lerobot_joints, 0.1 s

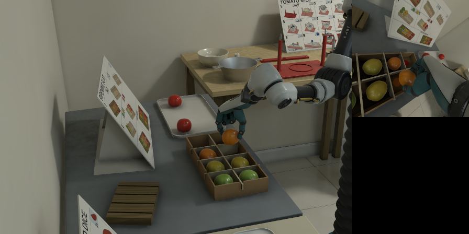R joints 26 -2 80 -37 -93 68, 519 -317 99, 0 0 -100, 27 -96 0, 28, tips 15 17 124, 15 75 125, 6 45 63, -10 43 56, -22 42 51. Torso joints 419. Base. Camera 1482 531 749, -60 -69 -42, -74 67 -5
{"j1.pos": 26.4, "j2.pos": -1.8, "j3.pos": 79.6, "j4.pos": -37.2, "j5.pos": -93.3, "j6.pos": 68.4, "grip.pos": 29, "thumb_x.pos": 14.8, "thumb_y.pos": 16.7, "thumb_z.pos": 124.3, "index_x.pos": 14.7, "index_y.pos": 74.9, "index_z.pos": 125.2, "middle_x.pos": 6.3, "middle_y.pos": 44.8, "middle_z.pos": 62.7, "ring_x.pos": -9.8, "ring_y.pos": 43.0, "ring_z.pos": 55.7, "little_x.pos": -21.6, "little_y.pos": 41.7, "little_z.pos": 51.2, "t1.pos": 419.4, "forward.pos": 0.0, "left.pos": 0.0, "turn_left.pos": 0.0}

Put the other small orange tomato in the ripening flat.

{"j1.pos": 25.4, "j2.pos": -2.0, "j3.pos": 77.8, "j4.pos": -37.6, "j5.pos": -90.8, "j6.pos": 69.7, "grip.pos": 13, "thumb_x.pos": 15.2, "thumb_y.pos": 27.6, "thumb_z.pos": 123.0, "index_x.pos": 16.8, "index_y.pos": 63.1, "index_z.pos": 123.5, "middle_x.pos": 6.3, "middle_y.pos": 44.8, "middle_z.pos": 62.6, "ring_x.pos": -9.9, "ring_y.pos": 43.2, "ring_z.pos": 55.3, "little_x.pos": -21.0, "little_y.pos": 40.9, "little_z.pos": 52.0, "t1.pos": 419.4, "forward.pos": 0.1, "left.pos": -0.2, "turn_left.pos": 0.0}
